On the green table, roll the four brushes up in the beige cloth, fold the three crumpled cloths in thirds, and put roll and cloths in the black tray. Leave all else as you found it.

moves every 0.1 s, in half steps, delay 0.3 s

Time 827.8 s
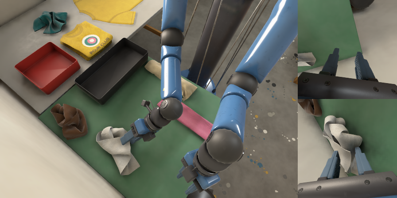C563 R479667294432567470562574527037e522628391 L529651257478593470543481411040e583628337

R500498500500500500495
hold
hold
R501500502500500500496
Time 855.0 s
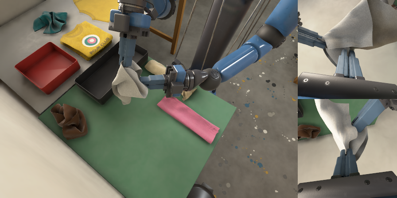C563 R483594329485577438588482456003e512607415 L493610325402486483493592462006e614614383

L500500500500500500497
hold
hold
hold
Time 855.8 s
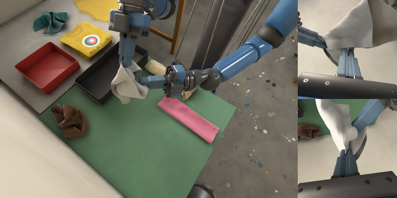C563 R483594329485577438588482456003e512607415 L493610325402486483493592462002e614614383

hold
hold
hold
hold
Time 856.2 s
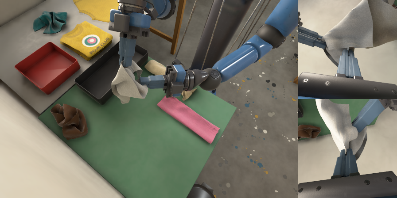C563 R483594329485577438588482456003e512607415 L493610325402486483493592462002e614614383

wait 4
R500500500500494500509
R500500500501486502500
R500498500499478503500 L500500500
R500498500497472504500
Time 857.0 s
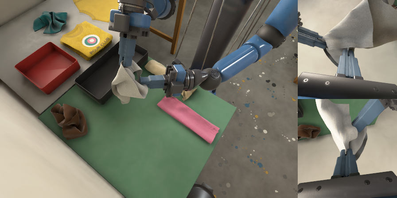C563 R483594329486577438589482458003e512607415 L493610325402486483493592462002e614614383

R498500501497470504500
R501500502496468505500
R501500502494464506500
R500500500491464505500
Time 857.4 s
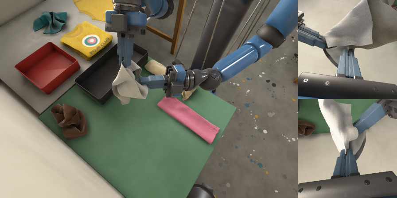C563 R483594329495576436595484474003e511607416 L493610325402486483493592462002e614614383

R500498500491466505500
R500498500489468506500
R500500500489472506500
R501500502489474506500
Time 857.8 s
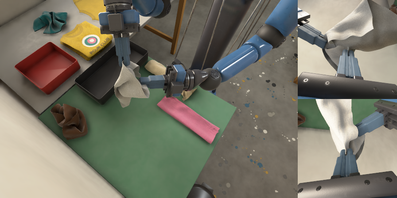C563 R483594329510573432599487500003e508607417 L493610325402486483493592462002e614614383

R501500502491480505500
R500498500495486503500
hold
hold
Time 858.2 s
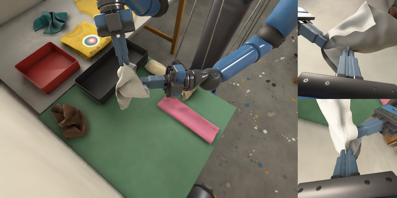C563 R483594329521568430597492522003e505607418 L493610325402486483493592462002e614614383

hold
R500500500498500501500
hold
R501500502500500500500
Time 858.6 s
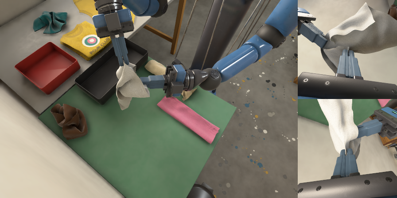C563 R483594329524568430596493526003e505607418 L493610325402486483493592462002e614614383

hold
hold
hold
L495498487
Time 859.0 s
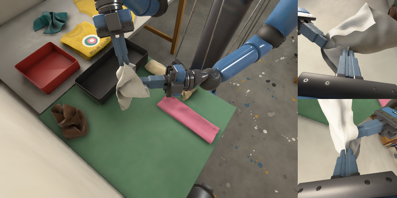C563 R483594329524567430596494527003e505607419 L493610325402486483493592462002e614614383

L489496472
L484496463
L482494459
L484496463
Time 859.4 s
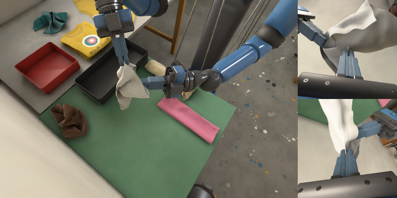C563 R483594329524567430596494527003e505607419 L492609322402486484493592462002e612614381

L487498473
L494498485
hold
hold
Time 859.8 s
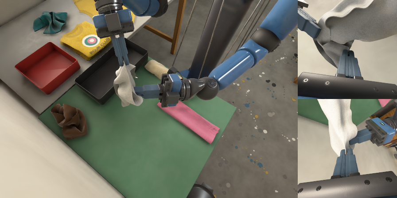C563 R483594329524567430596494526003e505607419 L488609315402486484493592462002e607613377

R500498500
hold
hold
hold
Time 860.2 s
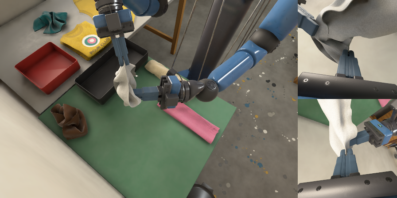C563 R483594329524567430596494527003e505607418 L488609314402486484493592462002e605613376

hold
L500498500
hold
L502500499
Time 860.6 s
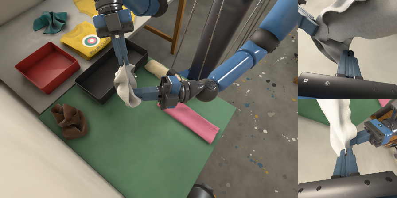C563 R483594329524567430596494527003e505607418 L488609314402486484493592462002e606613376

L503504496
L502508492
L502508492
L502508492
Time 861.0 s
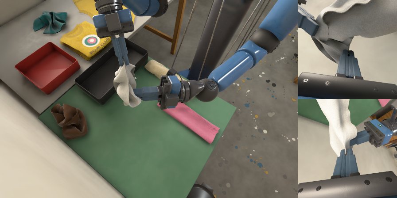C563 R483594329524567430596494527003e505607418 L488609314402486484493592462002e605613376

L502508492
L502506492
L502506492
L504508491
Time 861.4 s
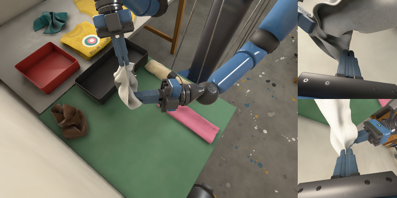C563 R483594329524567430596494527003e505607418 L488610312402486484493592462002e605613375

L504510491
L502508492
L502506492
L502508492
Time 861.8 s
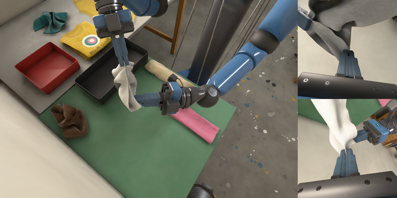C563 R483594329524567430596494527003e505607418 L489612310402486484493592462002e604613375

L504508491
L504508491
L504508491
L503510489
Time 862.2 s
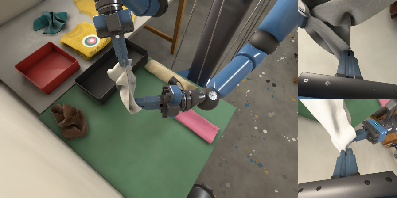C563 R483594329524567430596494527003e505607418 L489614309402486484493592462002e604613374

L503510489
L504510491
L506510490
L506508490
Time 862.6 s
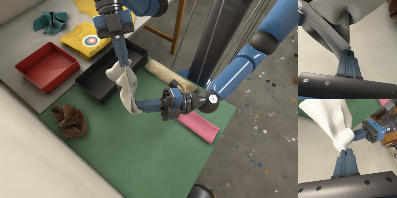C563 R483594329524567430596494527003e505607418 L490615307402486484493592461002e603613373

L503508489
L503508489
L504508491
L504508491
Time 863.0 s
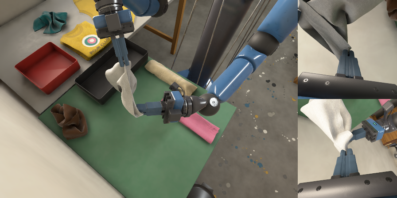C563 R483594329524567430596494527003e505607418 L491617305402486484493592462002e603613372

L504508491
L504508491
L502508492
L502506495
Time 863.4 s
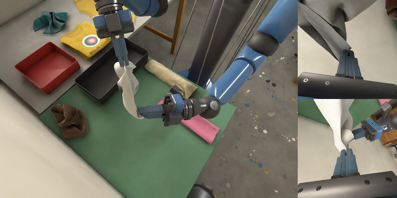C563 R483594329524567430596494527002e505607418 L491619303402486484493592462002e602612371

L501502497
hold
hold
hold
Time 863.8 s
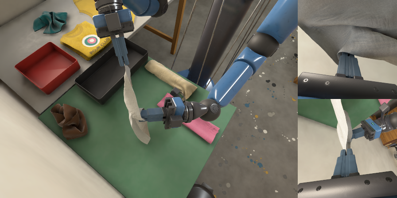C563 R483594329524567430596494527002e505607418 L492620302402486483493592462002e601612370

hold
hold
hold
hold
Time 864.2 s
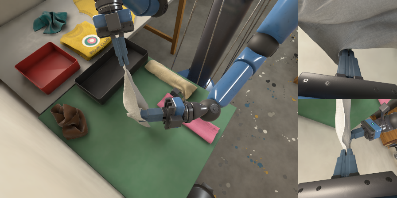C563 R483594329524567430596494527002e505607418 L492620302402486483493592462002e601612370

hold
hold
hold
hold
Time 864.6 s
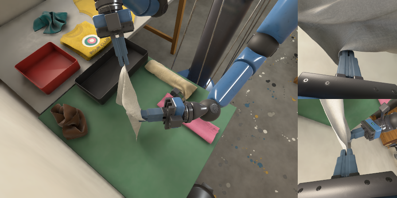C563 R483594329524567430596494527002e505607418 L492620302402486483493592462002e601612370

hold
hold
hold
hold
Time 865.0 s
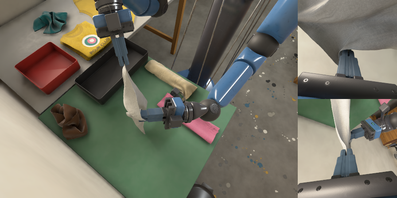C563 R483594329524567430596494527002e505607418 L492620302402486483493592462002e601612370

hold
hold
hold
hold
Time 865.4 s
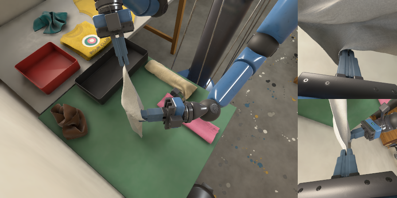C563 R483594329524567430596494527002e505607418 L492620302402486483493592462002e601612370

hold
hold
hold
hold
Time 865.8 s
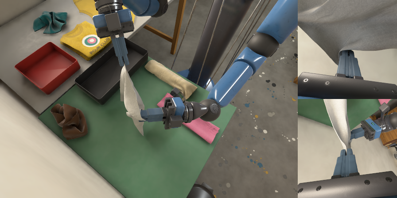C563 R483594329524567430596494527002e505607418 L492620302402486483493592462002e601612370

hold
hold
hold
hold
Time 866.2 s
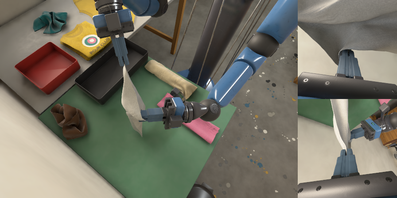C563 R483594329524567430596494527002e505607418 L492620302402486483493592462002e601612370

hold
hold
hold
hold
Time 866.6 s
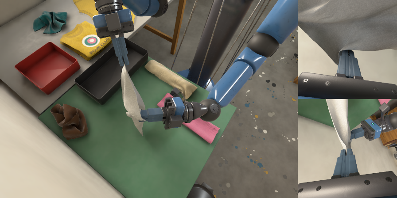C563 R483594329524567430596494527002e505607418 L492620302402486483493592462002e601612370

hold
hold
hold
hold
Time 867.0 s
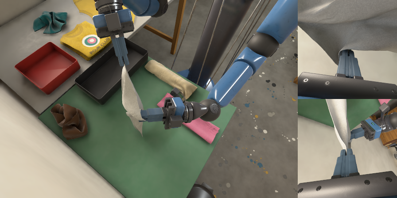C563 R483594329524567430596494527002e505607418 L492620302402486483493592462002e601612370

hold
hold
hold
hold
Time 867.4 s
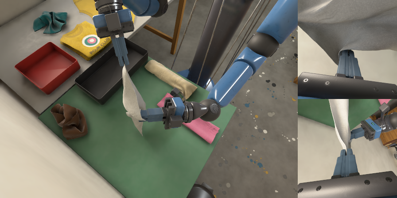C563 R483594329524567430596494527002e505607418 L492620302402486483493592462002e601612370

hold
hold
hold
hold
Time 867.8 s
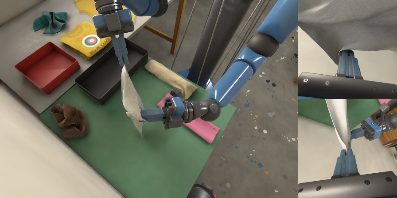C563 R483594329524567430596494527002e505607418 L492620302402486483493592462002e601612370

hold
hold
hold
hold
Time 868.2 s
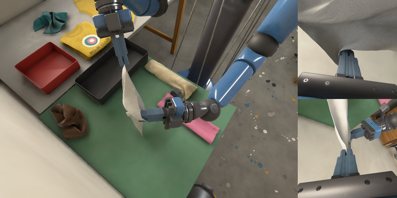C563 R483594329524567430596494527002e505607418 L492620302402486483493592462002e601612370

hold
hold
hold
hold
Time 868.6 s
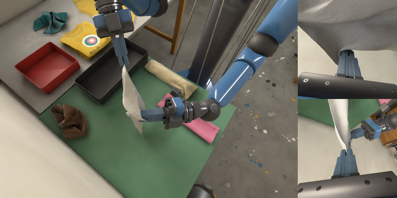C563 R483594329524567430596494527002e505607418 L492620302402486483493592462002e601612370

hold
hold
hold
hold
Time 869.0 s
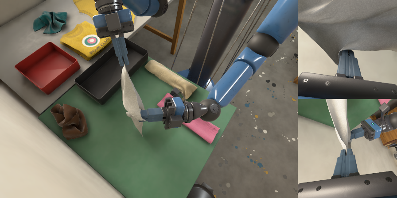C563 R483594329524567430596494527002e505607418 L492620302402486483493592462002e601612370

hold
hold
hold
hold
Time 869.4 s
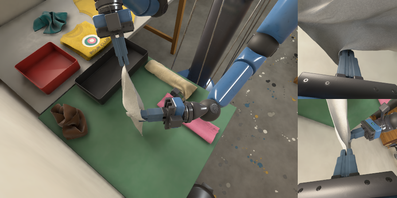C563 R483594329524567430596494527002e505607418 L492620302402486483493592462002e601612370

hold
R500500500501500502504 L502498499494500497500
R497500499501498506500 L503498496489500492500
R496500497502498508500 L503498496485500490500
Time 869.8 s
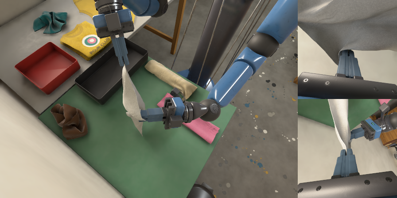C563 R483594329524567430596494527002e505607418 L492620302402486483493592462002e601612370

R495502496502498508500 L504496498484500488500
R495502496502496508500 L504496498484500488500
R494500497503496510500 L503494496482500487500
R493500495503496510500 L503494494478500485500
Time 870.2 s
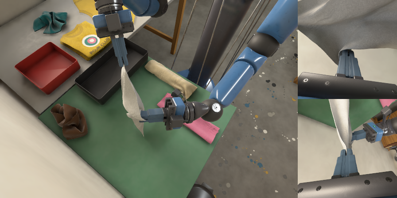C563 R482594329522569431596497528002e505607418 L492620301402491485499589454002e602612370

R493502495504496511500 L505494493477502483500
R493502495502496512500 L506494494477502483500
R492502493502496512500 L504494495475502484500
R492502493502496512500 L503494494474504482500
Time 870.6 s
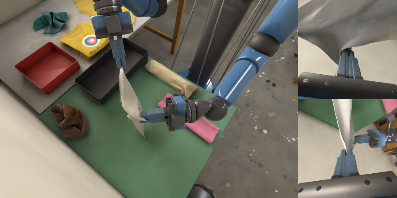C563 R480595327519572433595504531002e504606416 L493619300401499486508580441002e602612370

R493502495505496513500 L503492494473504480500
R490502494505496513500 L505492493473504480500
R490502494503496514500 L505492493473504480500
R492504493503494514500 L505492493472504479500
